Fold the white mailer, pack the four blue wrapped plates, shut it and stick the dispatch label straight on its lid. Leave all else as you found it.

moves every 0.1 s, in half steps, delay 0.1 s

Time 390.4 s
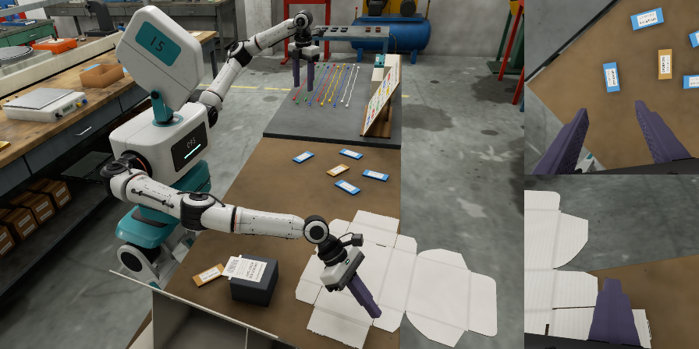C533 R564709401555574461442500419000e454652438 L537641625502600501565499424063e473609644

L521464377506552495500
L517470342507566496500
L510488315504576499500
L495506301503580503500
L478520305499578508500
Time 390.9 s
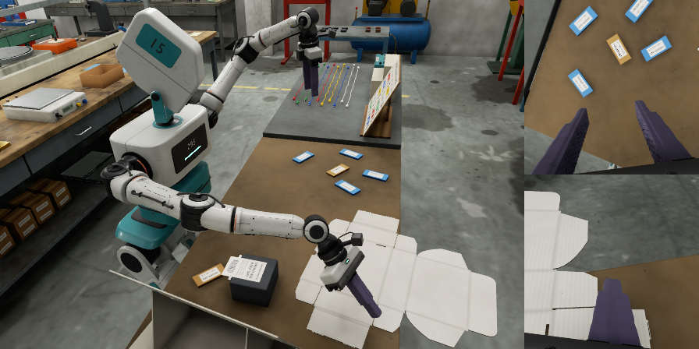C533 R564709400554574461442500419000e454652438 L541635584507600504511503401063e484599620

L466528329496570511500
L463530368495554510500
L472522418495534507500
L486510465495516504500
hold
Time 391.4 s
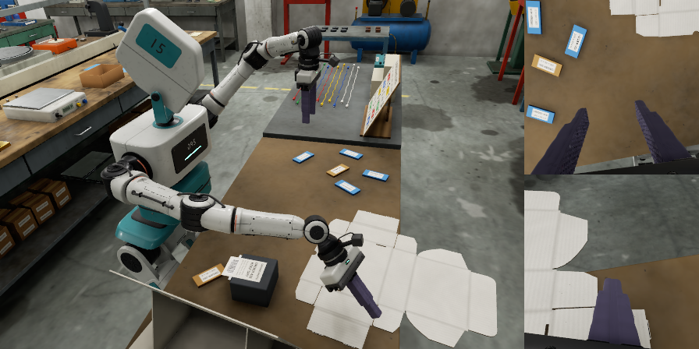C533 R564709400554574461442500419000e454652438 L534641548500600501461501408063e491600603

hold
hold
L510514502500484500532
L518528506500468500500
L521534509500462500500
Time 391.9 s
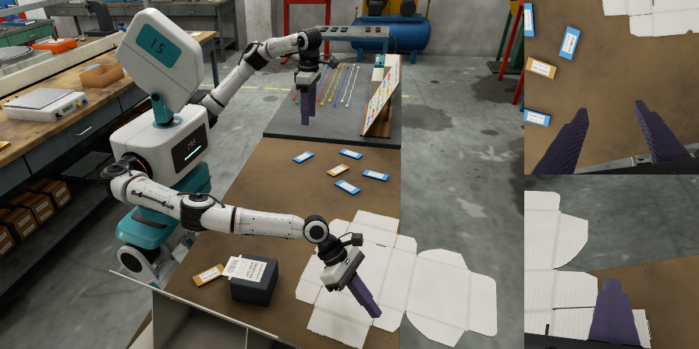C533 R564709400555574461442500419000e454652438 L535644548500600500469500405063e492601604

L521532509499462498500
L522532507499464498500
L522534507500464500500
L522534507500464500500
L519532507500464500500
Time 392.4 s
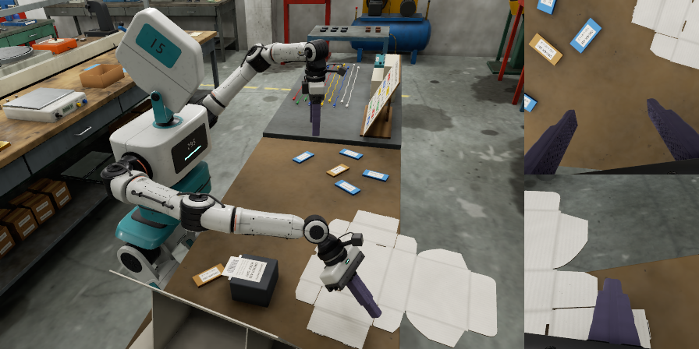C533 R564709400554574461442500419000e454652438 L541653550500600500504500400095e494604606

L519532507500464500500
L519534507500464500500
L522534507500464500500
L521532509500464500500
L519532507499464498500
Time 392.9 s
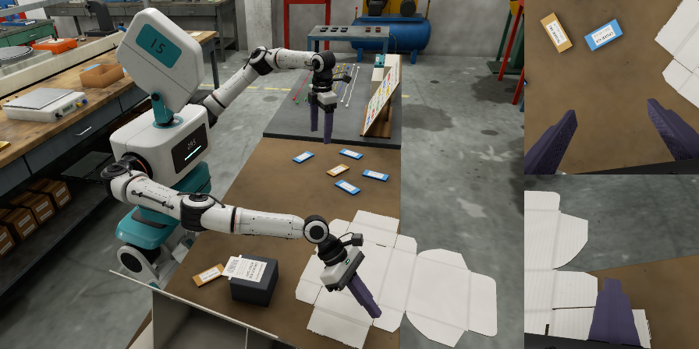C533 R564709400554574461442500419000e454652438 L547662552499600500539500408095e497607607

L519534507500464497500e512518505
L522534507500464500500
L522534507500464500500
L522532507500464500500e513520502
L519532507500464500500e515524505
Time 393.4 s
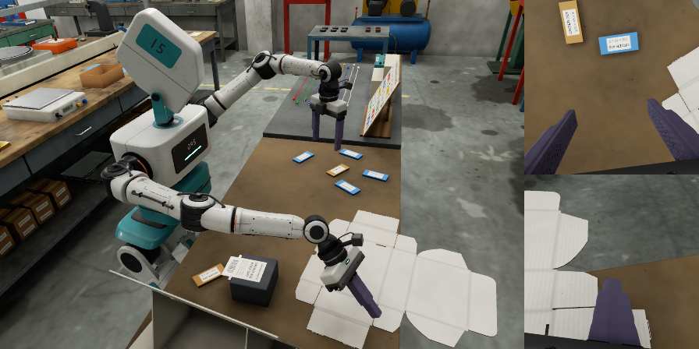C533 R564709400554574461442500419000e454652438 L552672554500600500569500427095e500612607

L519532507499462498500
L519532507499464498500
L519534507500464500500e513524500
L522534507500464500500e514526498
L522534507500464500500e510520497
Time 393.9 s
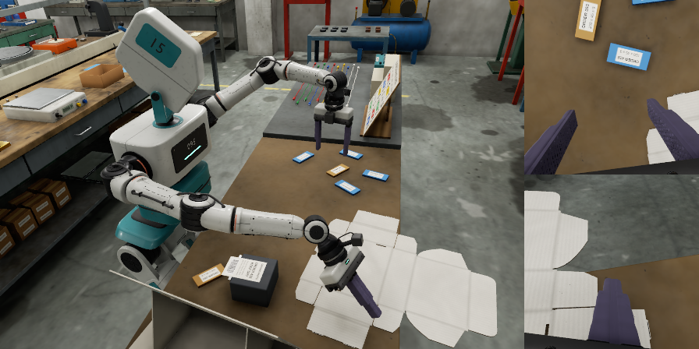C533 R564709400554574461442500419000e454652438 L558681556500600500590500456095e503618608

L521532506502464499500
L521532506502464499500
L519532507499464498500e513526502
L519532507499464498500
L521534509500464500500
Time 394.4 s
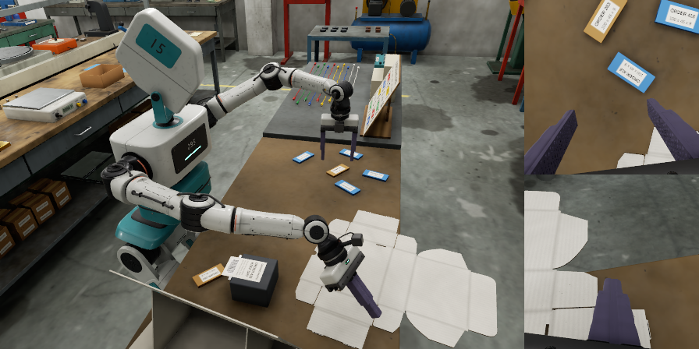C533 R564709400554574461442500419000e454652438 L564690559500600500600500490095e506624607

L522534507500464500500
L521532506499464498500
L519532507499464498500
L521532509502464499500
L522534507502464499500
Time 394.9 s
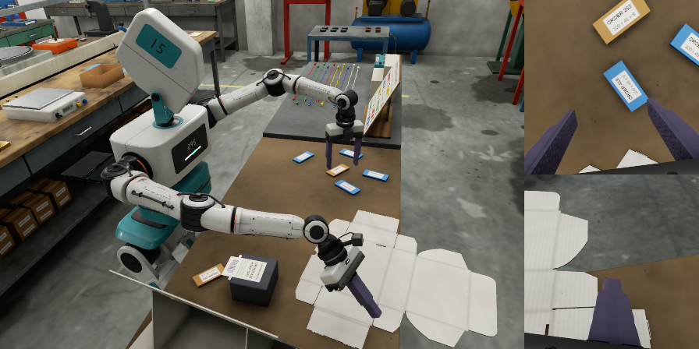C533 R564709400555574461442500419000e454652438 L569699561500600500597500526095e509628604

L521534506500464500500e509528492
L519534507500464500500e509532495
L521532509500464500500e505522490
L518524506499472498500e505514490
L511518504500480497500
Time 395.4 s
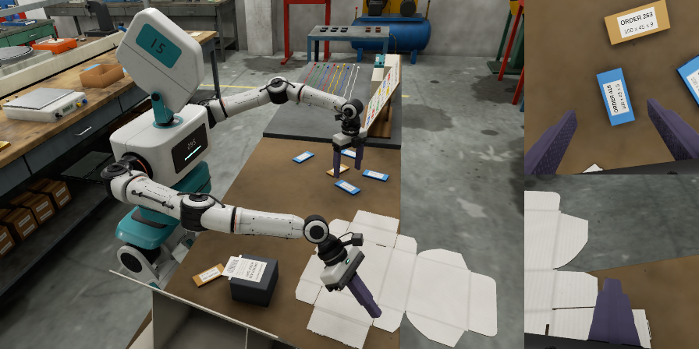C533 R564709400554574461442500419000e454652438 L575708563500600500582500557095e511635601

hold
L503502500500498500500
hold
L500500500
L498504501500500500481
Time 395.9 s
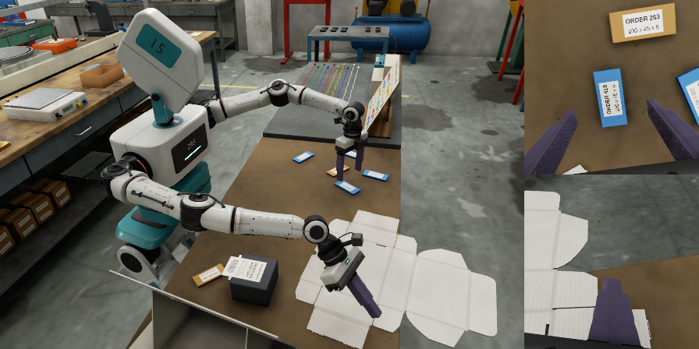C533 R564709400554574461442500419000e454652438 L576710563500600500578500563095e511636600

L499522498
L499542498
L499552498
L500550500
L500540500
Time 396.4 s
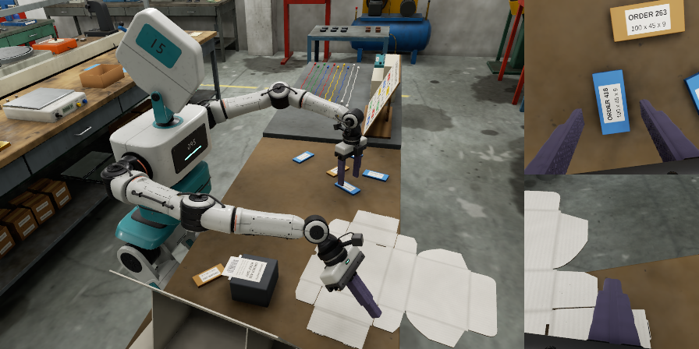C533 R564709400554574461442500419000e454652438 L576719563500600500578500563076e512640601

L500528500
L500518500
L500512500
hold
hold
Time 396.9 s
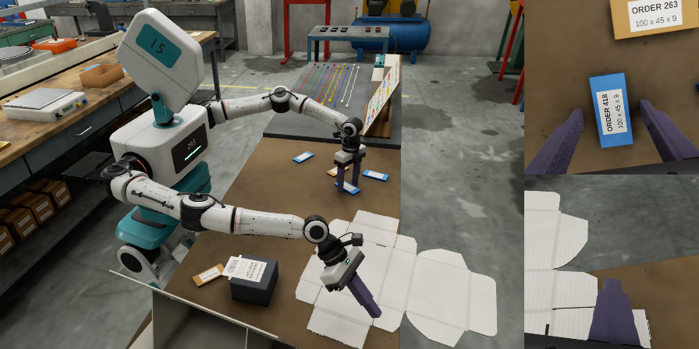C533 R564709400554574461442500419000e454652438 L576726563500600500578500563076e512643600

L500500500500500500460
L500500500500500500460
L500500500500500500460
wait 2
L500500500500500500473
hold
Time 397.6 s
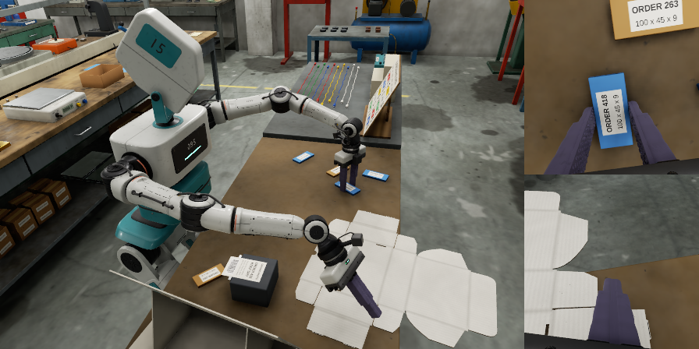C533 R564709400554574461442500419000e454652438 L576726563500600500578500563044e512643600

hold
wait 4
L494462505500502500500
L485430513500504500500
L471438528500516500500
L457470542500530500500
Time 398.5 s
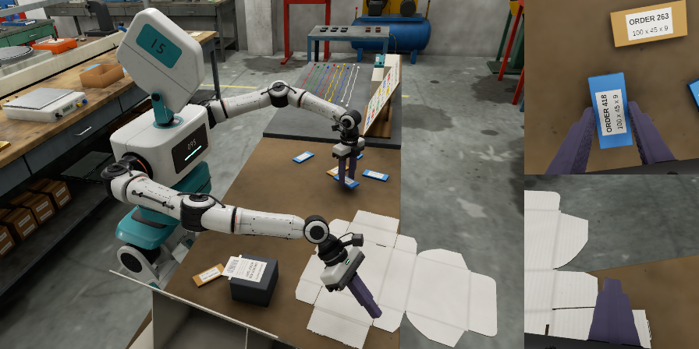C533 R564709400555574461442500419000e454652438 L572716566501600500582499558044e510636607

L452490552500534503500
L446496554500534503500
L443500554501534502500
L443500554500534500500
L445500555500536503500
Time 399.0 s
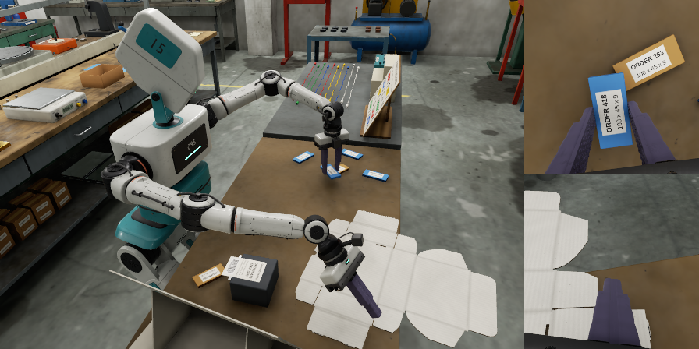C533 R564709400555574461442500419000e454652438 L558715581501600500596499528044e501635630

L445500555500536503500
L445500555501534502500
L445498555501534502500
L445498555500534503500
L446500554500534503500
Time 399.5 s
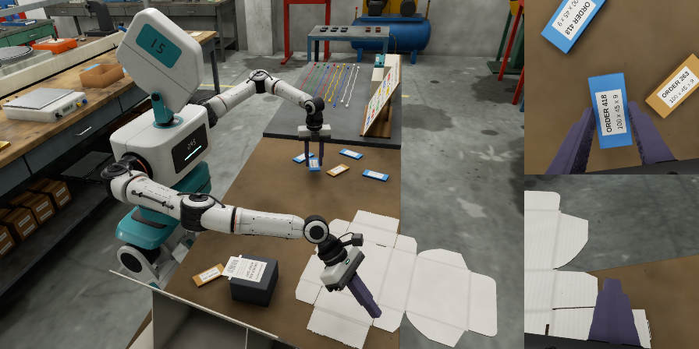C533 R564709400555574461442500419000e454652438 L542715596501600500600499494044e488641649

L446500554501534502500
L443500554500534500500
L443500554500534500500
L445498555501534502500
L445500555503534503500
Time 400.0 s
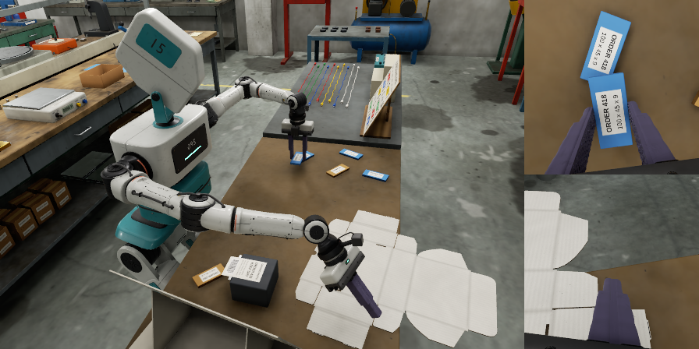C533 R564709400555574461442500419000e454652438 L526716611501600499592499461044e470653662

L446500554501534502500
L446500554501534502500
L446500554501534502500
L449510552501534502500
L456520543501530502500e435518511
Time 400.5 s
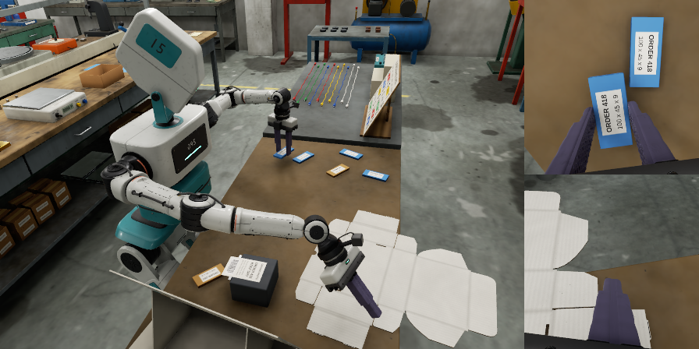C533 R564709400555574461442500419000e454652438 L511717626501600500574499433044e450667667

L472532529501518502500e454502508
L488538513
L495530504
L498518501500500500500
L500508500
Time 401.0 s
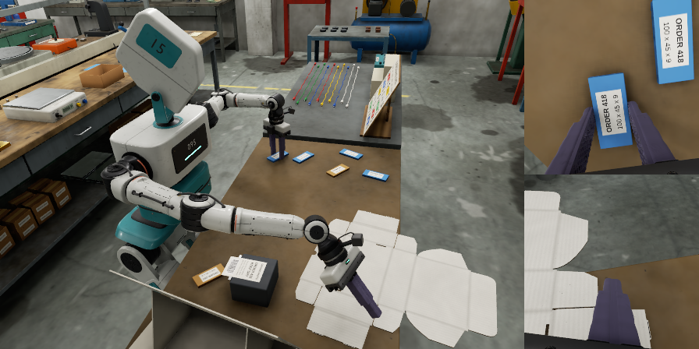C533 R564709400554574461442500419000e454652438 L507725630500600500568500427044e443667668

L500506500500500500520
hold
hold
hold
hold
hold
